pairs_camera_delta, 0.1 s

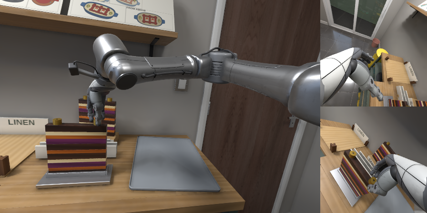R -213 43 505, -8 97 22, -56 -22 80, 31, tips 15 27 134, 25 74 136, 6 75 135, -12 74 131. L -371 -52 155, -17 39 90, 89 -33 31, 104, tips 9 10 133, 25 -112 135, 7 -113 135, -11 -113 131. Base. Camera 386, 9 -97 -21

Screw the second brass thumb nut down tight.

R: position x=+3 y=-1 z=+2 rotation rx=+2.2 ry=-27.8 rz=-5.8 grip=+1 thumb thumb_x=+0 thumb_y=+0 thumb_z=+0 index index_x=+0 index_y=+0 index_z=+0 middle middle_x=+0 middle_y=+0 middle_z=+0 | L: position x=+1 y=-1 z=+1 rotation rx=+0.0 ry=-0.1 rz=+0.1 | base forward=+0 left=+0 turn_left=+0.0
